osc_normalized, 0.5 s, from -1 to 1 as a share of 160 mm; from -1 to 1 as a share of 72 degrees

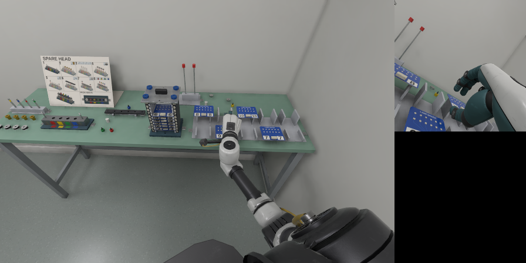R 550 -460 138, 58 -47 -67, 53 -41 74, 28, tips 15 25 124, 24 68 126, 6 68 125, -10 41 66, -21 39 60. Base. Head -28 45. Camera 66 -42 713, 62 -33 -71, -47 -88 0

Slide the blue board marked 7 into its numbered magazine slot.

[-0.292, -0.630, -0.117, 0.136, 0.193, 0.036, 0.42, 0.000, 0.000, 0.000, 0.000, 0.000, 0.000, 0.000, 0.000, 0.000, 0.000, 0.000, 0.000, 0.000, 0.000, 0.000, 0.000, 0.000, 0.000, 0.000, 0.000]
